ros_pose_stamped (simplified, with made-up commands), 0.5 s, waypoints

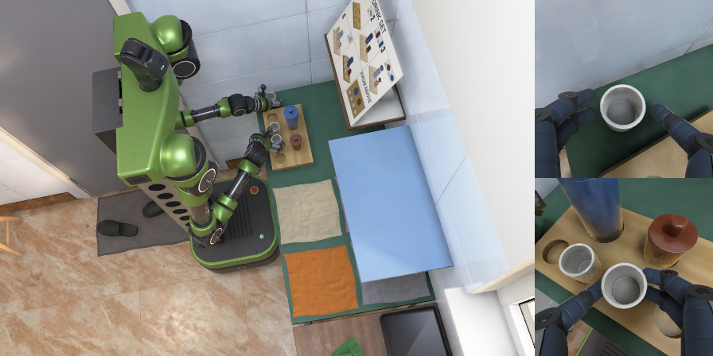R 334 108 63, 54 35 -76, 55 -84 0, 39, tips 0 -28 145, 12 28 146, -12 28 146. L 348 340 41, 36 61 -70, 87 -50 0, 63, tips 0 40 145, 12 -40 146, -12 -39 146. Base. Camera 382 -832 1825, -6 40 -91, 98 -16 -13
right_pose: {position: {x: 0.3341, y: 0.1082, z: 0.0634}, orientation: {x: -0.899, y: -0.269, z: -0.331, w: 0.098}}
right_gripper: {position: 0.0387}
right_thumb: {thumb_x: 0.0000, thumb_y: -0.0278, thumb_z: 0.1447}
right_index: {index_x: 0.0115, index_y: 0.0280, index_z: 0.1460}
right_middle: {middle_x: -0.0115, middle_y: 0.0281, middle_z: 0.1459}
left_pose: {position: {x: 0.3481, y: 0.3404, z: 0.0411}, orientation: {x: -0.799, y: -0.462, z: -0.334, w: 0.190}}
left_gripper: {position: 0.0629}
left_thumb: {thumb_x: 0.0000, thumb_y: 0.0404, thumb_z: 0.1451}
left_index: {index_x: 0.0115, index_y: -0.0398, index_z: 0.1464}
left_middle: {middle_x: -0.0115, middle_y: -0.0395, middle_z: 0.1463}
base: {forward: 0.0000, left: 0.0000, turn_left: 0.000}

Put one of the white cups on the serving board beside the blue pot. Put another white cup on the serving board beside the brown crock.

right_pose: {position: {x: 0.3341, y: 0.1082, z: 0.0534}, orientation: {x: -0.898, y: -0.265, z: -0.334, w: 0.108}}
right_gripper: {position: 0.0237}
right_thumb: {thumb_x: 0.0000, thumb_y: -0.0145, thumb_z: 0.1414}
right_index: {index_x: 0.0115, index_y: 0.0159, index_z: 0.1432}
right_middle: {middle_x: -0.0115, middle_y: 0.0168, middle_z: 0.1432}
left_pose: {position: {x: 0.3479, y: 0.3409, z: 0.0401}, orientation: {x: -0.800, y: -0.462, z: -0.334, w: 0.190}}
left_gripper: {position: 0.0626}
left_thumb: {thumb_x: 0.0000, thumb_y: 0.0407, thumb_z: 0.1452}
left_index: {index_x: 0.0115, index_y: -0.0401, index_z: 0.1464}
left_middle: {middle_x: -0.0115, middle_y: -0.0393, middle_z: 0.1463}
base: {forward: -0.0001, left: -0.0002, turn_left: 0.000}
